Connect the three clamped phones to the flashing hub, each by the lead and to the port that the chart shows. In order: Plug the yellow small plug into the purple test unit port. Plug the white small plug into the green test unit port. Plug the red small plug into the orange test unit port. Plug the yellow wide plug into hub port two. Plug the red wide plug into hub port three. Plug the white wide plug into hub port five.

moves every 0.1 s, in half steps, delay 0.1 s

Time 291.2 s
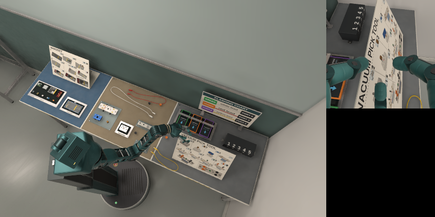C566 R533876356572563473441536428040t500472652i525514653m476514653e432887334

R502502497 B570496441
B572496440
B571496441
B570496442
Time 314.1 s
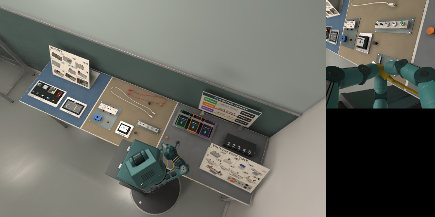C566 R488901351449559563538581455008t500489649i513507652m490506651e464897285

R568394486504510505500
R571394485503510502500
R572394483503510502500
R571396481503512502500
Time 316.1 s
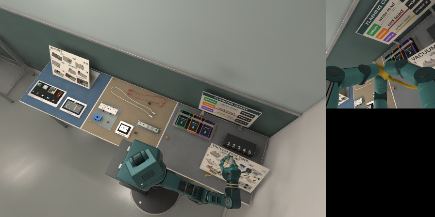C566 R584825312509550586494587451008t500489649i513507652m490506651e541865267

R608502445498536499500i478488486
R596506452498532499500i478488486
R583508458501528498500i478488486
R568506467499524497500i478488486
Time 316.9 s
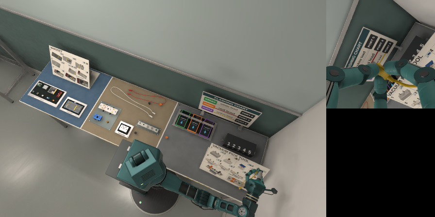C566 R619826294540550577476586456008t500489649i513507652m490506651e546856261

Ri478488486
Ri478488486
R499500502i478488486
Ri478488486
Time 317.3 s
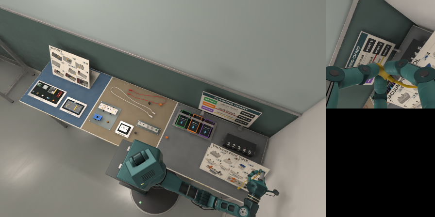C566 R621826293542550576475587456008t500489649i513507652m490506651e546855261

Ri478488486
Ri478489486
Ri478489486
Ri478489486
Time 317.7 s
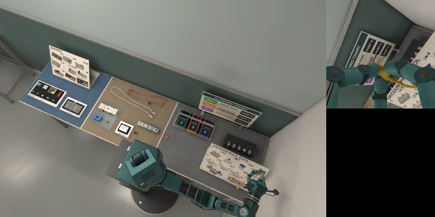C566 R621826293542550576475587456008t500489649i513507652m490506651e546855261

Ri478489486
Ri478489486
Rt500510494i478489486
Ri478489486
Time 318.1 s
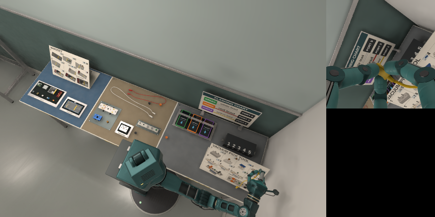C566 R621826293542550576475587456008t500489649i513507652m490506651e546855261

Ri478489486
Ri478489486
Ri478489486
Ri478489486
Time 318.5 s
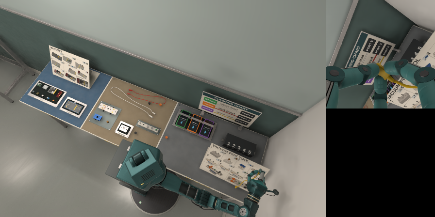C566 R621826293542550576475587456008t500489649i513507652m490506651e546855261

Ri478489486
Ri478489486
Ri478489486
Ri477489486
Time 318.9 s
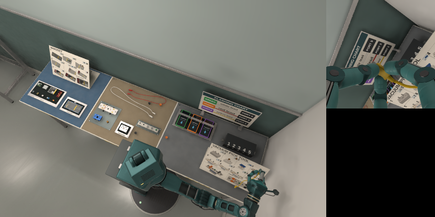C566 R621826293542550576475587456008t500489649i513507652m490506651e546855261

Ri477489486
Ri477489486
Ri477489486
Ri477489486
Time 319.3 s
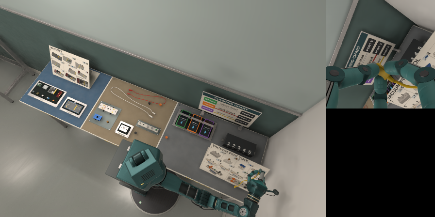C566 R621826293542550576475587456008t500489649i513507652m490506651e546855261

Ri477489486
Ri477489486
Ri477489486
Ri477489486
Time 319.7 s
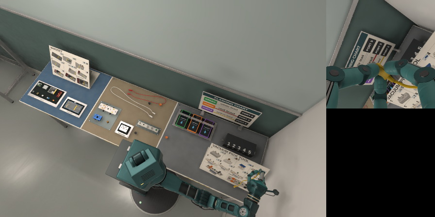C566 R621826293542550576475587456008t500489649i513507652m490506651e546855261

Ri477489486
Ri477489486
Ri477489486
Ri477489486
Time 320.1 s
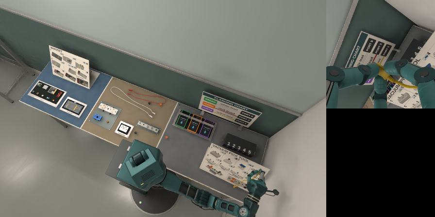C566 R621826293542550576475587456008t500489649i513507652m490506651e546855261

Ri477489486m520489487
Ri477489486
Ri477489486
Ri477489486
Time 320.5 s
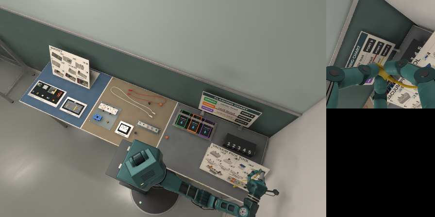C566 R621826293542550576475587456008t500489649i513507652m490506651e546855261

Ri477489486
Ri477489486
Ri477490486
Ri477490486
Ri477490486
Ri477490486
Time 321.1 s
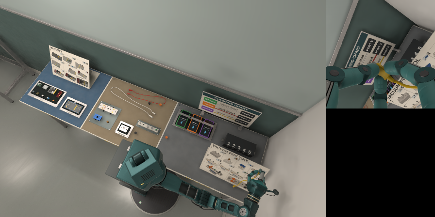C566 R621826293542550576475587456008t500489649i513507652m490506651e546855261

Ri477490486
Ri477490486
R493504503t500512493i475488484m522487484
R480514509498496499500i474488483
R466528517498492499500i474488483m523487484
R450538523497490501500i474488483
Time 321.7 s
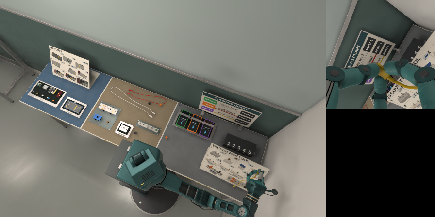C566 R619827294542550576476586456008t500489649i513507652m490506651e545857262

R435550528496486502500i474488483
R423558532496482502500t500512492i474488483
R416566537499480502500i474488483
R412570539497480501500i474488483
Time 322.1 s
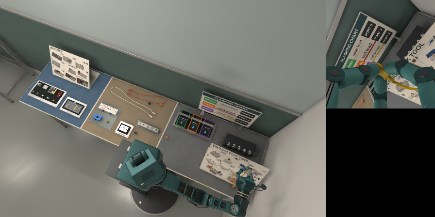C566 R606837300534552578480585452008t500489649i513507652m490506651e539867265

R411570541496480502500i474488483
R411570541496478502500i474488483
R411570541496478502500i474488483
R411570541496478502500i474488483
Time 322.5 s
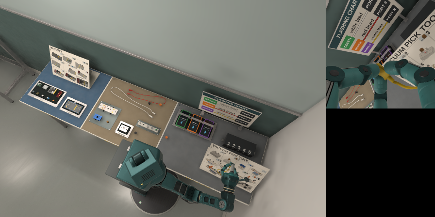C566 R587852308522554581486584447008t500489648i513507652m490506651e526880271

R412572542496480502500i474488483
R417578542496482502500i474488483
R422582546496486502500i474488483
R428586547494490501500i474488483
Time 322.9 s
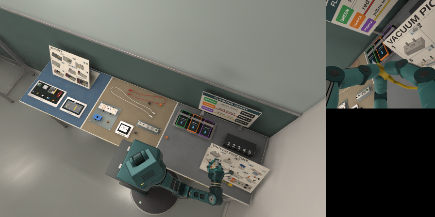C566 R568868317511557582493582443008t500489648i513507652m490506651e511890278

R434590549494492501500i474488483
R440592550i474488483
R445594550497496501500i474488483
R446596549494498501500i473488483
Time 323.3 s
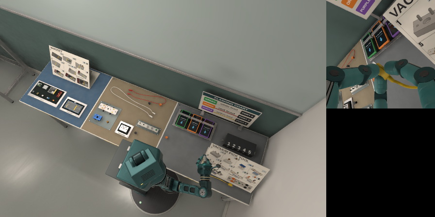C566 R553887328506559580496580441008t500489648i513507652m490506651e492897286

R446596549494498501500i473488483
R445596550496498500500i473488483
R453598553496500500500i474488483
R466598559494504501500i474488483
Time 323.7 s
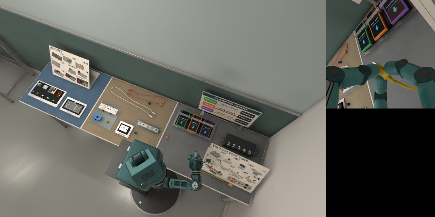C566 R541908339504562578497578438008t500489648i513507652m490506651e474898290

R480596566494510501500i473488483
R502594572494516501500i473488483
R522590575494522501500i473488483
R539584577496526500500i473488483
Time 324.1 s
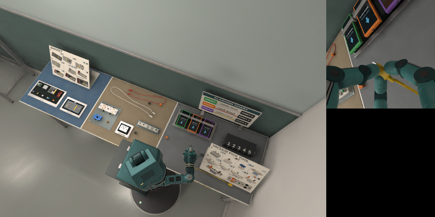C566 R537929353508565575492576435008t500489648i513507652m490506651e466897288

R556578573496528500500i473488483
R570572565496528500500i473489483
R582558554496526500500i473489483
R588538536496522500500i473489483
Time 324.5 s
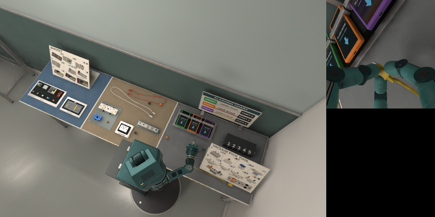C566 R548947368521568570480573435008t500489648i513507652m490506651e476898289

R577520524497516501500i473489483
R549510519500510500500i473489483
R523506517i473489483m523488484
R509502513i473489483
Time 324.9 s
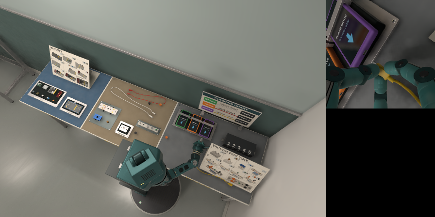C566 R563953374529570565472572436008t500489648i513507652m490506651e488897296

R505498510i473489483
R503500507i473489483m523488484
R502500504i473489483m523488484
Ri473489483m523488484
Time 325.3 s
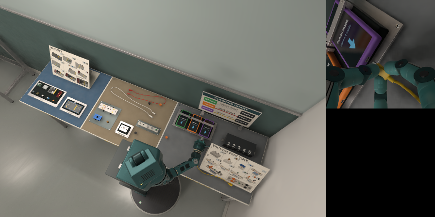C566 R564953376530570565472572436008t500489648i513507652m490506651e491897297

Ri473489483m523488484
R500500500i473489483m523488484
Ri473489483m523488484
Ri473489483m523488484
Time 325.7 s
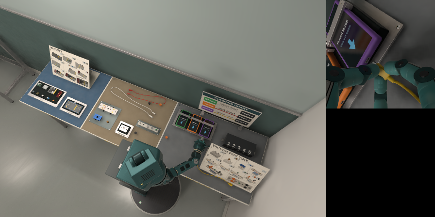C566 R564954376530570565472572436008t500489648i513507652m490506651e491897297

Ri473489483m523488484
R502498504t499512493i473489483m523488484
R501498506t499512493i473489483m523488484
R500498507t499512493i473489483m523488484
R500498507t499512493i473489483m523488484
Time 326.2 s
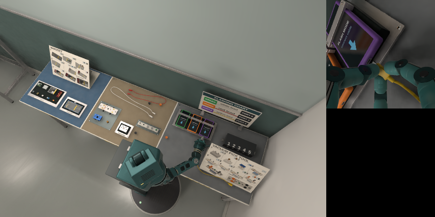C566 R564953377530570565472572436008t500489648i513507652m490506651e491897298

R501498506t499512493i473489483m523488484
R502498504t499512493i473489483m523488484
R502498504i473489483m523488484
R503498507t499512493i473489483m523488484
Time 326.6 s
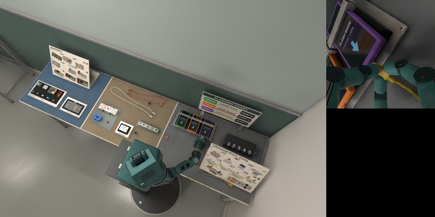C566 R565953378530570565472572436008t500489648i513507652m490506651e492897298

R503498507t499512493i473489483m523488484
Rt499512493i473489483m523488484
R502496504i473489483m523488484
R503492507i473489483m523488484
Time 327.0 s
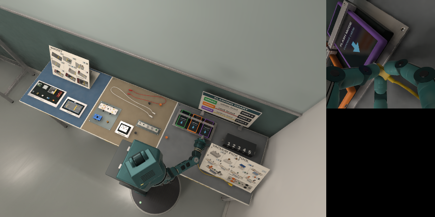C566 R565953378530570565472572436008t500490648i513507652m490506651e492896299

R503490507t499511493i473489483m523488484
R503488507t499511493i472489483m523488484
Rt499511493i472489482m524488483
Rt499511493i472489482m524488483
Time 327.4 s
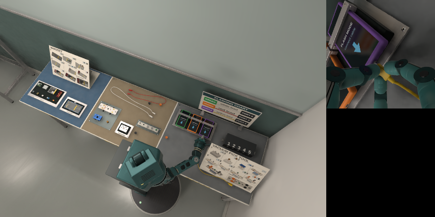C566 R565952379529570565471571436007t500490648i513507652m490506651e492897299

R503492507t499511493i472489482m524488483
Rt499501500i471489481m525488483
Rt499498502i471489481m525488482
Rt499502499i465486474m530485476
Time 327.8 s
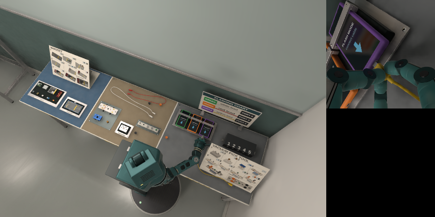C566 R565952379530570565471571436002t500498643i513507652m490506651e492897298

R505494508t499506496i462484468m535483469
R505492510t499506496i461483467m536483468
R506492513i461484466m536483467
R507494516t499505498i460484467m536483467
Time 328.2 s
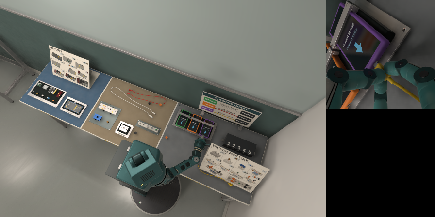C566 R565951379530570565471571436001t500499643i512507652m490506651e492897298

R509494520t499504498i461484467m536484468
R511494521i461485468m535484469
R511496524t499502499i461485468m536484469
R509498520t499502499i461485467m536485469
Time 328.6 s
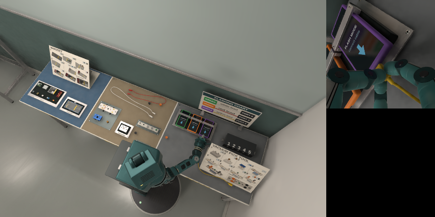C566 R565951380530570565471571436001t500499643i512507651m490506650e493896299

R509496520t500507495i465480470m532481472
hold
Rm532481471
hold
